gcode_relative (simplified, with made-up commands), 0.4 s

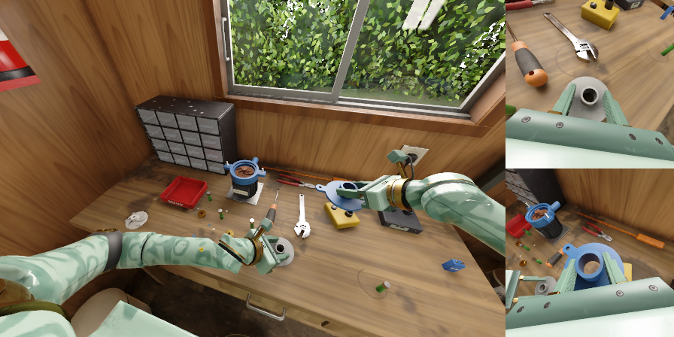R 536 -146 200, 54 56 -63, 72 -69 0, 46. L 384 11 25, 52 -55 -65, -72 -69 1, 50. Base. Head 17 41. Camera 129 24 576, 72 22 -66, 29 -96 0

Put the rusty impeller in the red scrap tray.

T1 G91 G1 X0.0 Y0.0 Z0.0 A0.0 B0.0 C0.0 S30.0
T2 G91 G1 X20.4 Y23.0 Z54.2 A0.0 B0.1 C5.8 S49.8
